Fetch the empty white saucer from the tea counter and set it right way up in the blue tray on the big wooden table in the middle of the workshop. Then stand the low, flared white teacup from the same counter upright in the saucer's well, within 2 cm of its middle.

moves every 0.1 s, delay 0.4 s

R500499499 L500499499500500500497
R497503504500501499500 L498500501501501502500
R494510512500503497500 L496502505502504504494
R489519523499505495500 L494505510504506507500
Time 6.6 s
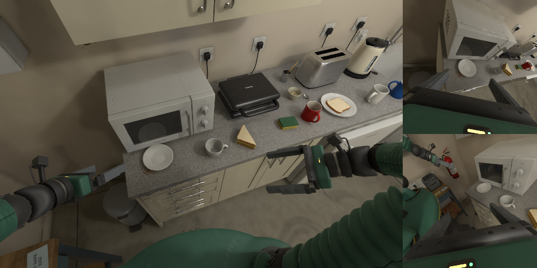C555 R550635310417554514523511597110e564546261 L424645317527568569596472490110e444542232 E490554

R484527533499507493500 L493508515506509510494
R482532539499508492500 L492510517507510512500
R482534541499508491500 L492511518507511513494
R483533542499509491500 L493513517507511513500
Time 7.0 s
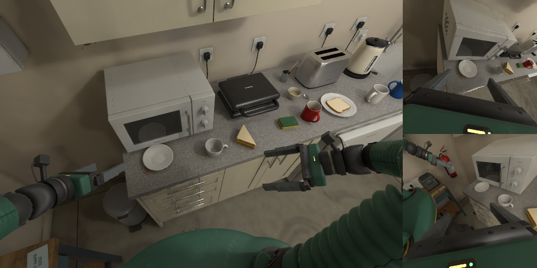C555 R548639314419556516526510596110e564546262 L423645319527567569596476486102e443542234 E490554

R483533541499509491500 L493514517507511513494
R483533541499509491500 L494515515508511512500
R483533541499509491500 L496515514508511512495
R482533541499510491500 L499516512507510513500
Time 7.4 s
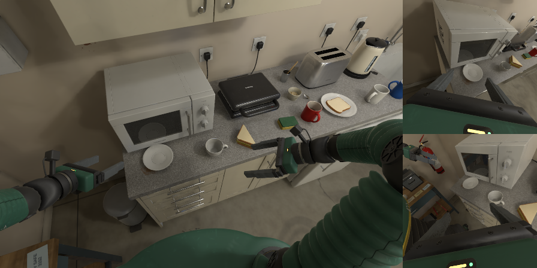C555 R541653330428565522536509593110e565548270 L420650327526565571595495470090e437544242 E490554

R483533541500510491500 L502517509507511513494
R483533540500509491500 L504518505507511513500
R483533539499508491500 L506518504508511513494
R482533534500507493500 L507517503508511513500
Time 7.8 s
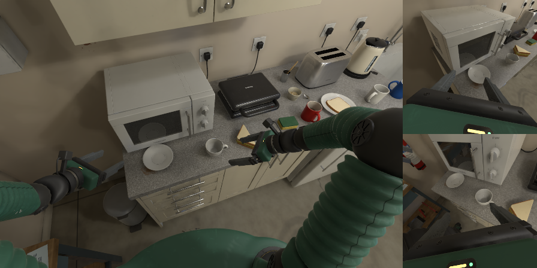C555 R533668348439574528548507587110e564553281 L418658334526562574588516456079e430548252 E490554

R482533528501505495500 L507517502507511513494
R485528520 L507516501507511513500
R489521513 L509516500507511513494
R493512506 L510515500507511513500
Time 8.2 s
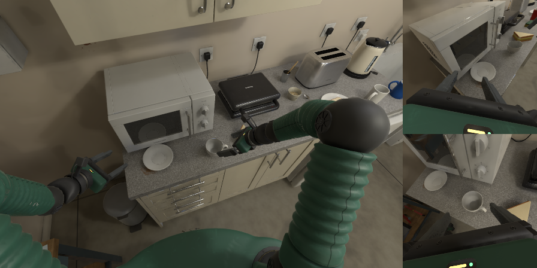C555 R526683364452581532558502581110e560562295 L420666337527559576575537445067e425553260 E490554

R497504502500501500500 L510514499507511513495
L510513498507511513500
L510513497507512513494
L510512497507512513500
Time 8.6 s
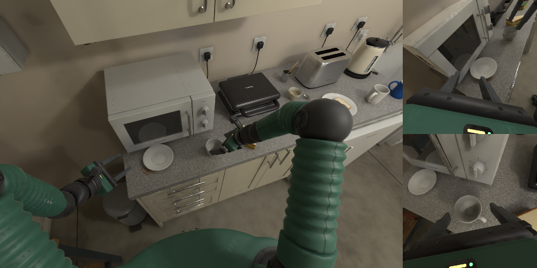C555 R520694372455583534561500579110e558572305 L423673337528556578557556439055e421559267 E490554

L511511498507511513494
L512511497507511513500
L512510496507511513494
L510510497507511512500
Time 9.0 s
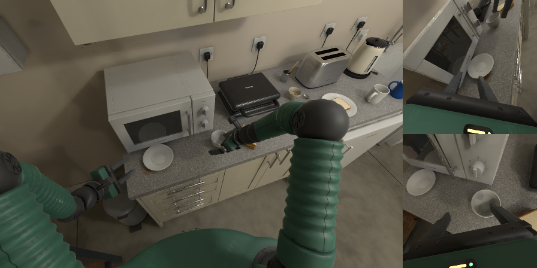C555 R519695372456583534562500579110e557573306 L427680337531554578534571438044e419565274 E490554

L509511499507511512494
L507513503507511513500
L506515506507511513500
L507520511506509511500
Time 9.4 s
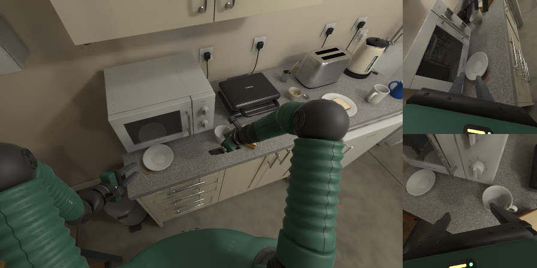C555 R520695372456583534562500579110e557573306 L432685336534552579509581442032e419571279 E490554

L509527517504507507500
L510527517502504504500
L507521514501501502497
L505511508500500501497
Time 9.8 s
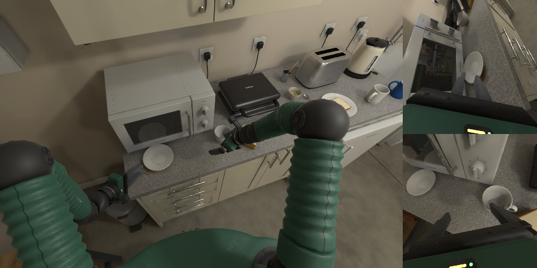C555 R520695372456583534562500579110e557573306 L435691339537550578485586452026e419578285 E490554

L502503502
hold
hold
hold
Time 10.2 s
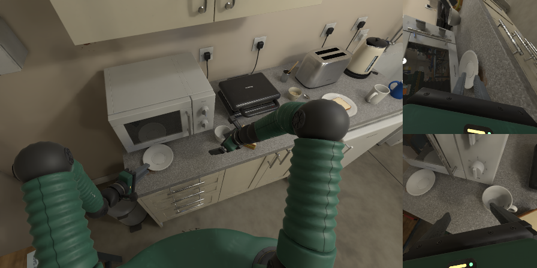C555 R520695372456583534562500579110e557573305 L439702345539550578478587455023e420589292 E490554

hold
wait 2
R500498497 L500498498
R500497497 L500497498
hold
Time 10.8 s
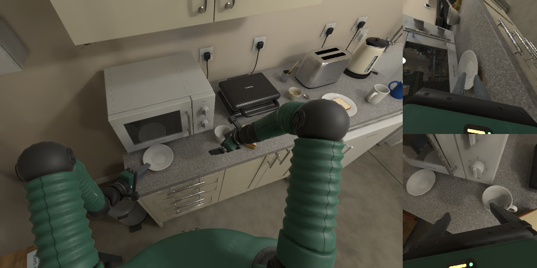C555 R520695372456583534562500579110e557573306 L439703346538550578478586455023e420590293 E490554

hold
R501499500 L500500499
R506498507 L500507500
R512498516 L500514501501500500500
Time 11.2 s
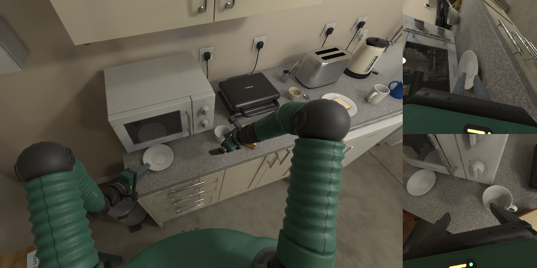C555 R520694372456583534562500579110e558573305 L439702346538550578478586455023e420590293 E490554

R518497527 L501516504
R522498534 L503514507
R520501536501500500500 L505508509
R515506532 L506502510
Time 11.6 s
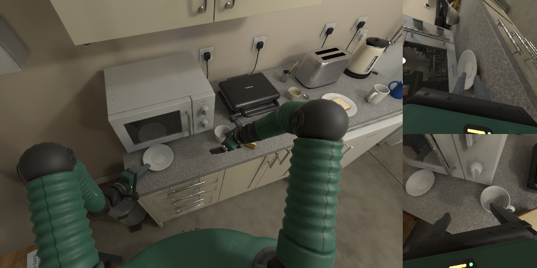C555 R521694374456583534562500579110e557573306 L439704346538550578478587455023e420591293 E490554

R504513524 L507500513
R495519516500500499497 L507500513500499500477
R489521511 L504498507
R489519508501500500500 L502495503
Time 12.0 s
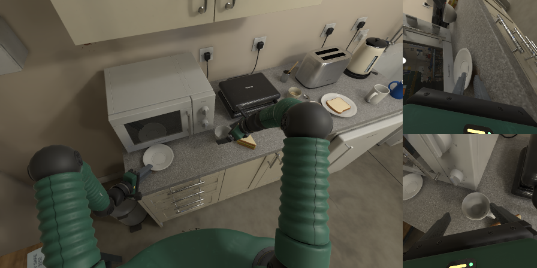C555 R529695389456583534561500579110e555580311 L439709349538550578478587455023e419597296 E490554

R490516506 L501493500
R492512504 L500495500
R495506502
R498502500
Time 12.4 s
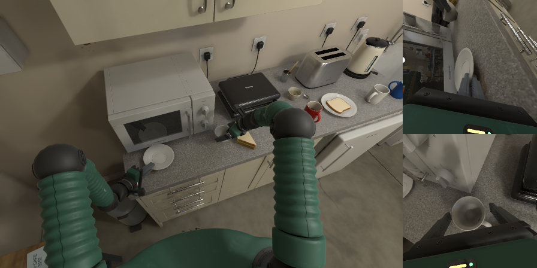C555 R527703395456583533561500579107e553590316 L441709352538550578478587455003e421597296 E490554

hold
R501498499500501500460
R501498499500501500460
R500498499500500500460
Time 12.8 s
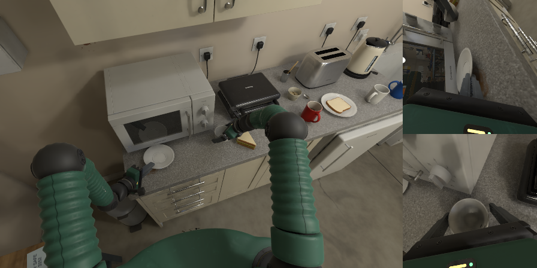C555 R524708397456583534561500579107e552595318 L442708352538550578478587455003e422596296 E490554

R500499500500500500460
R500499499500500500490
R500499499500500500490
R500499499500500500490
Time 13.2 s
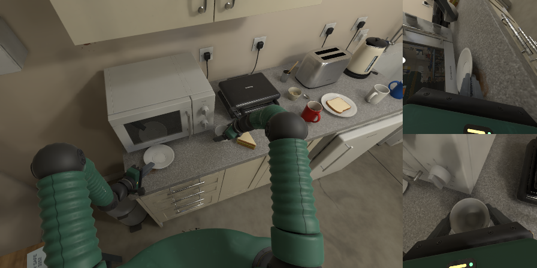C555 R524708397456583535562500579086e552595318 L442708352538550578478587455003e422596296 E490554

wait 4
R500488498 L500489498
R501476496 L500479497
R501461494 L500468493
R501452489 L501461488501502499500
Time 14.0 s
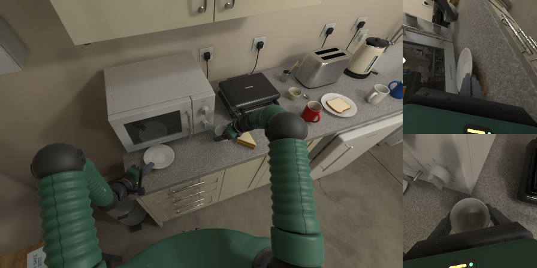C555 R524708397456583535562500579086e552595318 L442708352538550578478587455003e422596296 E490554

R501451479500502500500 L500459481501503499500
R502457469500505500500 L499461474501504500500
R502470458500507500500 L500468468501505500500
R502482451500509500500 L500476466501506499500
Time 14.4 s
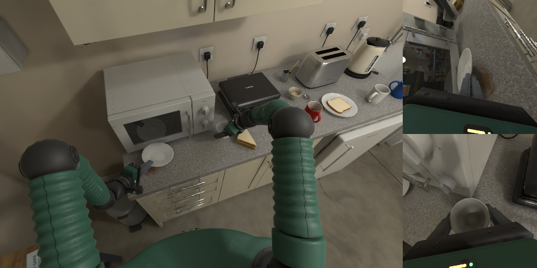C555 R525697395456583535562500579086e551588314 L442699350537550578478586455003e423588292 E490554

R502489447499510501500 L499483471501505499500
R503491446499510501500 L499489480501504499500
R503492448499509500500e508476470 L500494489
R503493452499509500500e498479472 L501497496500501500500
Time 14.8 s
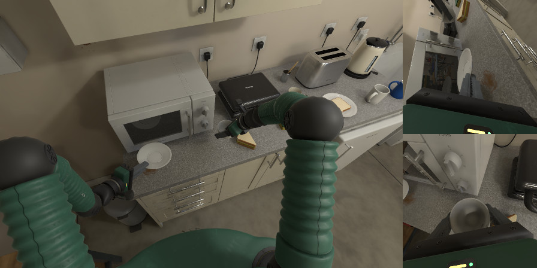C555 R526682382459583539568499573086e552570304 L441685339542550576475586456003e423574284 E490554

R501495462499507500500e493485479
R501497473499505500500
R500498485
hold
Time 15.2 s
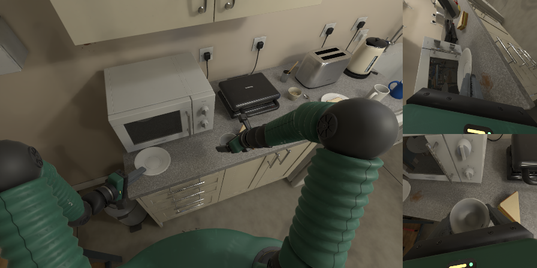C555 R527678361465583544578499562086e557557290 L441681333546549574474587458003e421570280 E490554

hold
hold
E502498
E514487
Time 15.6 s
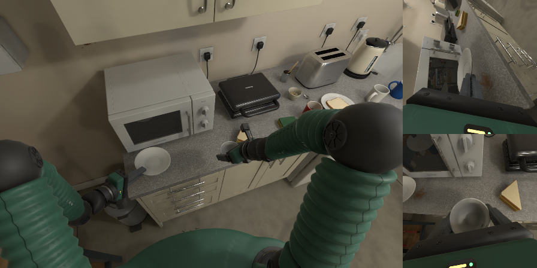C555 R527677352468583546582500557086e554552283 L441681333546550573474587458003e422570280 E490554

L500498498501500499500 E532471
E542462
E535469
hold
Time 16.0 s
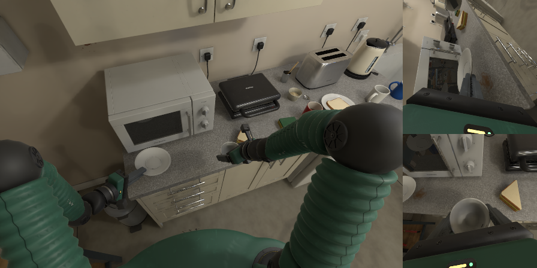C554 R528678351468583546582500557086e554552282 L442682333546550573473587458003e422570280 E490554

hold
hold
hold
hold
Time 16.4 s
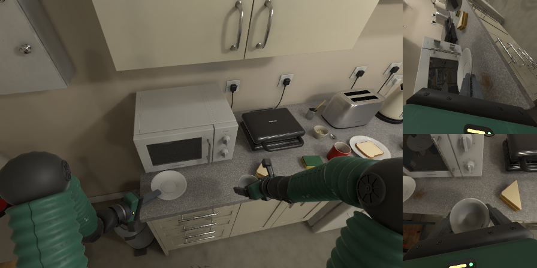C547 R546681344475583550590500544086e562555271 L458685339557549565468587462003e430573290 E499546

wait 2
B499498495
B496494484
B493490471
B491486458
B489482447
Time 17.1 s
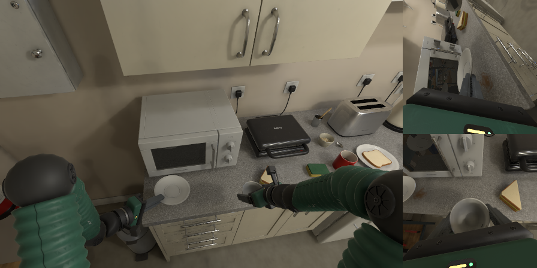C546 R548681343476583550591500542086e563556270 L460685339558549564467587463003e431574291 E500545

B486479439
B484478433
B483477428
L499497497501500500500 B483476426
